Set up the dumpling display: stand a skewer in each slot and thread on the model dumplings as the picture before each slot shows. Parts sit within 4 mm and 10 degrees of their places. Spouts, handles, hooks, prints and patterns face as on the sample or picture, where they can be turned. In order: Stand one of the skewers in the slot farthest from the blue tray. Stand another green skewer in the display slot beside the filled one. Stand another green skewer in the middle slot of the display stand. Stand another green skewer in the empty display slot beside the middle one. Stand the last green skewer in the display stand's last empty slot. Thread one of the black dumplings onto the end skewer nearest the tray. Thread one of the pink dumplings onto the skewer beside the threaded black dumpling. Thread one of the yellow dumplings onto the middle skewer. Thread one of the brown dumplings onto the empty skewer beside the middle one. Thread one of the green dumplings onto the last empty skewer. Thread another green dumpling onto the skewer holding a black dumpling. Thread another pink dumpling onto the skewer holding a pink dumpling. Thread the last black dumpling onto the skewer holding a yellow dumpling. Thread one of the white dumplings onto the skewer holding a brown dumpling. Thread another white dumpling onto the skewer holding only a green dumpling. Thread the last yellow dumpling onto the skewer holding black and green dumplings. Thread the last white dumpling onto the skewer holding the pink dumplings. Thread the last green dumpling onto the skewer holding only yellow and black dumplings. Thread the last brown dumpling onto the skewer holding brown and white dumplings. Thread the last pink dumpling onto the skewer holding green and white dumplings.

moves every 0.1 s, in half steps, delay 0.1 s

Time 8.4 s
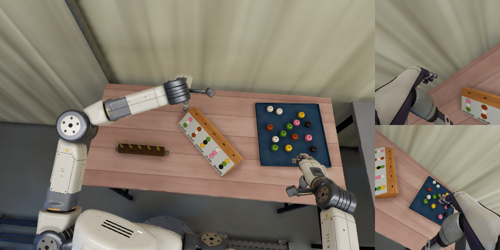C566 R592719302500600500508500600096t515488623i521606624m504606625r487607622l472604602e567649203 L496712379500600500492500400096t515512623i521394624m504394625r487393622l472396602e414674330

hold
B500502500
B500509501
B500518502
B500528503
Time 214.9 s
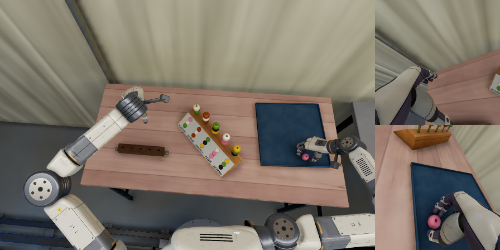C566 R632782339500599485421509561034t515521625i524570625m506569626r490540566l479539559e650698261 L453712366500600500526500403096t515512623i521394624m504394625r487393622l472396602e400677285

Rt500505500i500496500m500494500
Rt500505500i500495500m500494500
R500498500t500500499m500499500
R500484500500498500500i500495500m500500499
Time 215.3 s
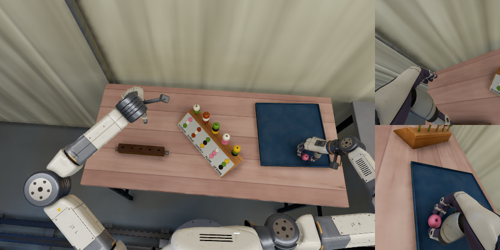C566 R632782339500599485421509561026t515524625i524565625m506564626r490540566l479539559e650698261 L453712366500600500526500403096t515512623i521394624m504394625r487393622l472396602e400677285

R494470504500494500500t500506499i500499500m500497499
R473460512500490500500t501512498i499498499m500494498r500500498l500500498
R449458521500486500500t501509499i500500499m500496499r500500497l501500497
R424456531500486500500i499498499m500496498
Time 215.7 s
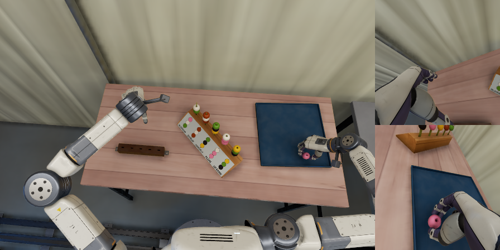C566 R628776340500599485418509557025t515525624i524565626m507563626r490540565l478539559e650698262 L453712366500600500526500403096t515512623i521394624m504394625r487393622l472396602e400677285

R407456538500486500500t500508499m500495498r500500497l501501497
R401458539498488500500i499497499r500500497
R399460541500490502500l500500498
R399462541500490502500r500501498l500501498
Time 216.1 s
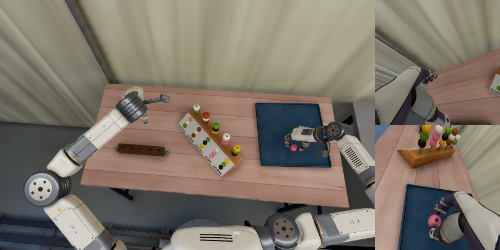C566 R609767348502599485413509549025t515525625i523565625m507563626r490540561l479540555e649700271 L453712366500600500526500403096t515512623i521394624m504394625r487393622l472396602e400677285

R397462541500490500500r500501498
R397464541500492500500
R397464541500492500500t500509498r500501498l500501499
R399464541500492502500
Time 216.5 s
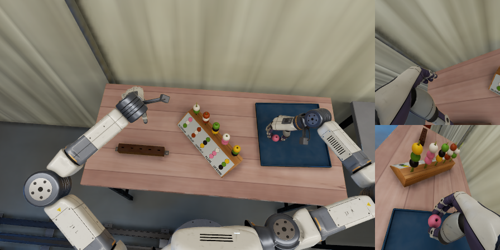C566 R588759357503599485410509543025t515525625i523565625m507563626r490541559l479541553e644703286 L453712366500600500526500403096t515512623i521394624m504394625r487393622l472396602e400677285

R399464541500492502500l500500499e462506582
R399464541502492500500i500496499m499494498e456498583
R397464541502492500500l500500499
R397464541500494500500t500509498r499501499
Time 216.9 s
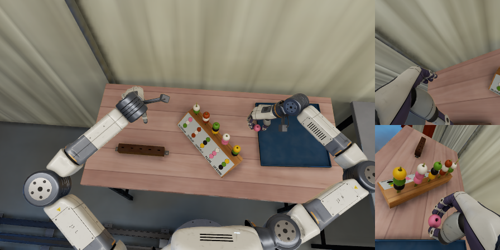C566 R567752366504599486408509537024t515525625i524565625m506563626r490542558l478541552e635704303 L453712366500600500526500403096t515512623i521394624m504394625r487393622l472396602e400677285

R397464543500494500500
R399466541500492500500t500510498
R397464541502492500500
R397464541502492500500r500500499l500500499e419484569
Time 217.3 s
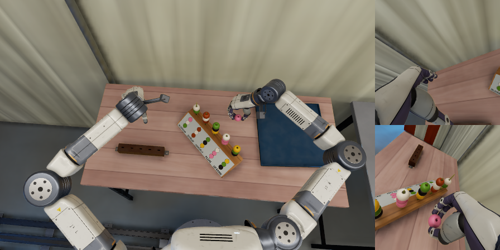C566 R545744375504599485406509532024t515525625i524565625m506563626r489543557l478541552e620703320 L453712366500600500526500403096t515512623i521394624m504394625r487393622l472396602e400677285

R399464541500494500500e412478562
R399464541500494500500e408480558
R399466541500494500500e400482551
R403468540502492502500e403478544
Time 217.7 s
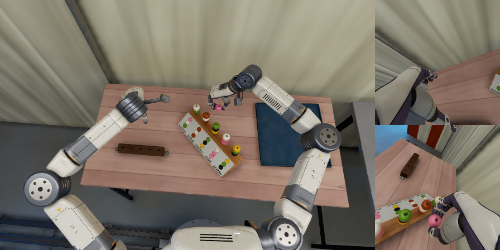C566 R524736383505599486404509528024t515525625i524565625m506563626r490543556l478541551e601699332 L453711366500600500526500403096t515512623i521394624m504394625r487393622l472396602e400677285

R411470536502494500500e406482534
R430472527502496500500
R455486517500496500500
R479490511
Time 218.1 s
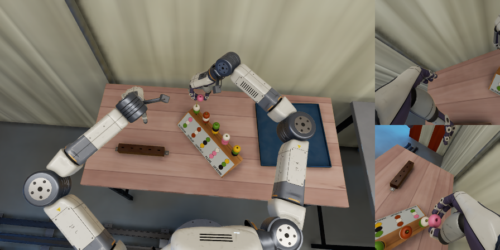C566 R507731390506599486403509524024t515525625i524565625m506563626r490543556l478541551e584696338 L453712366500600500526500403096t515512623i521394624m504394625r487393622l472396602e400677285

hold
R502500500
hold
R500502498
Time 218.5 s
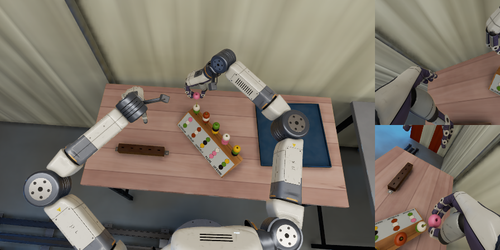C566 R505730391505599486403509523024t515525625i524565625m506563626r490543556l478541551e583696338 L454712366500600500526500403096t515512623i521394624m504394625r487393622l472396602e400677285

R500512496
R502524494
R502528496
R502526498
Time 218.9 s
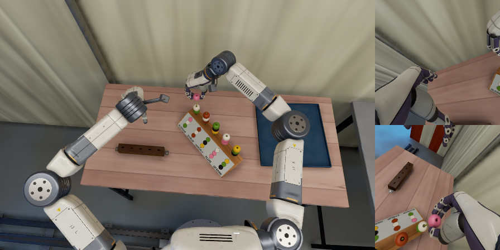C566 R506734390505599486403509523024t515525625i524565625m506563626r490543556l478541551e584698338 L453712366500600500526500403096t515512623i521394624m504394625r487393622l472396602e400677285

R502524500
R500526500
R500526500
R500526500
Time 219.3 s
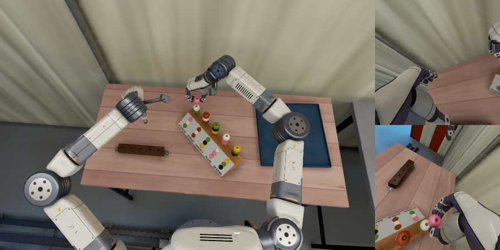C566 R506739390505599486403508523024t515525625i524565625m506563626r490543556l478541551e585701338 L453712366500600500526500403096t515512623i521394624m504394625r487393622l472396602e400677285

R500534500
R500540500
R500538500e502510500
R500528500
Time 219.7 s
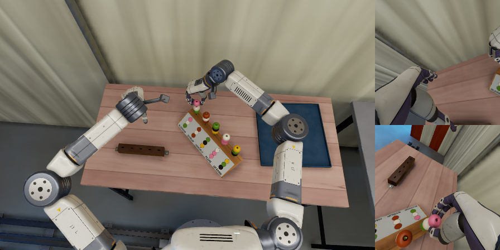C566 R506746390505599486403509523024t515525625i524565625m506563626r490543556l478541551e585704338 L453712366500600500526500403096t515512623i521394624m504394625r487393622l472396602e400677285

R500512500
R500504500
hold
hold
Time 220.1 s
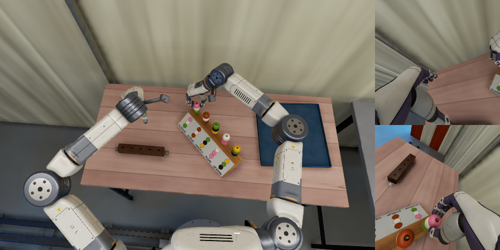C566 R506749390505599486403508523024t515525625i524565625m506563626r490543556l478541551e586704338 L453712366500600500526500403096t515512623i521394624m504394625r487393622l472396602e400677285

hold
Rt500507499i499497500m500495498
Rt500502500i500499500m500498500
Rt500499500i500501500m500501500
Rt500497500i500504500m500504500
Rt500495500i500506500m500506500
Rt500494500i500507500m500511500r500500503l501499504
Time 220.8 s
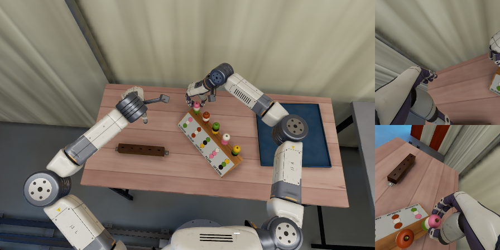C566 R506749390505599486403508523029t515522625i524567625m506565626r490543556l478541551e585704338 L453712366500600500526500403096t515512623i521394624m504394625r487393622l472396602e400677285

Rt500498500m500508500r500499504l501499503
Rm500504499r500498507l501498506
Rr500499504l500499503
Rt500501500r500501503l500500503
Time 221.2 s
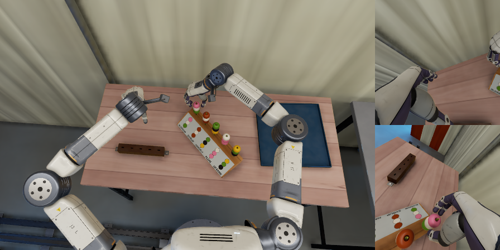C566 R506749390505599486403508523039t515519625i524573625m506574625r490541561l478540556e585704338 L453712366500600500526500403096t515512623i521394624m504394625r487393622l472396602e400677285

R500498500r500500502l500500502
R500482500r500500502l501499502
R502460500l501500502
R502440498r500500502l501500501
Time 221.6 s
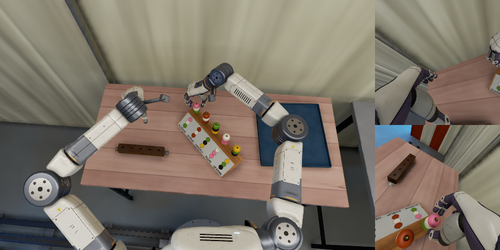C566 R506746390505599486403508523038t515520625i524573625m506573625r490541564l478539558e585703338 L453712366500600500526500403096t515512623i521394624m504394625r487393622l472396602e400677285

R505432490r500499501
R514424471r500499501
R525422452e545464485
R535422434e560462478
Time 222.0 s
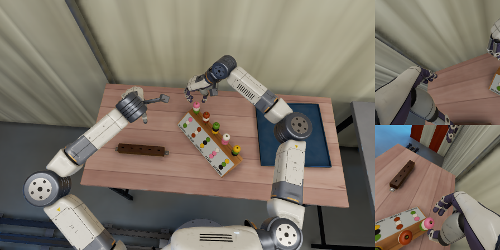C566 R508732386505599487403508523038t515520625i524573625m506573625r490540566l479539559e590696336 L453712366500600500526500403096t515512623i521394624m504394625r487393622l472396602e400677285

R537424424e562466474
R537430422e560474472
R535438428e554476472
R528456446
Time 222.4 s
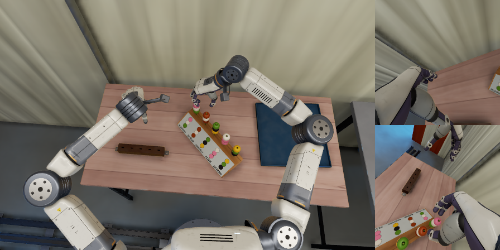C566 R515716371505599487403508523038t515520625i524573625m506573625r490540566l479539559e603690330 L453712366500600500526500403096t515512623i521394624m504394625r487393622l472396602e400677285

R519470463
R509486483
R502496494
hold
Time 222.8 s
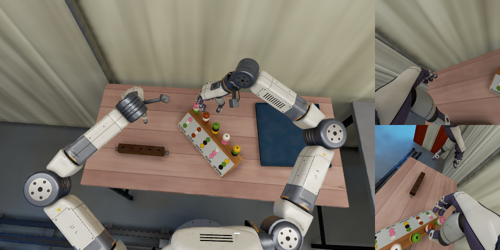C566 R519711364505599487403508523038t515520625i524573625m506573625r490540566l479539559e606689328 L453712366500600500526500403096t515512623i521394624m504394625r487393622l472396602e400677285

hold
hold
hold
hold
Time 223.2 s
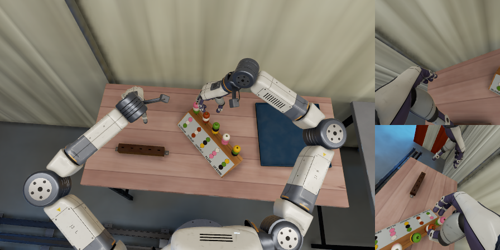C566 R519711364505599486403508523038t515520625i524573625m506573625r490540566l479539559e606689328 L453712366500600500526500403096t515512623i521394624m504394625r487393622l472396602e400677285

hold
hold
hold
hold
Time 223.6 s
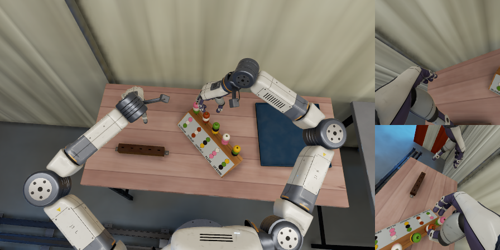C566 R519711364505599486403508523038t515520625i524573625m506573625r490540566l479539559e606689328 L453712366500600500526500403096t515512623i521394624m504394625r487393622l472396602e400677285

done
